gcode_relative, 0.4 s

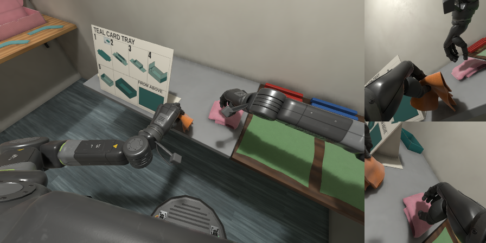R 512 -55 885, 15 8 -98, 86 48 17, 31, tips 15 24 124, 21 70 126, 4 70 125, -13 70 122, -28 73 110. L 421 115 913, 68 -17 -71, -69 17 -71, 4, tips 15 -35 125, 21 -54 127, 3 -54 127, -13 -48 122, -28 -49 110. Base. Head 14 52. Camera 89 19 1360, 56 15 -82, 24 -97 -1

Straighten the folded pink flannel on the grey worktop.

T1 G91 G1 X0.0 Y0.0 Z0.0 A0.0 B0.0 C0.0 S31.1
T2 G91 G1 X1.1 Y-0.6 Z-0.3 A0.0 B0.0 C0.0 S0.0
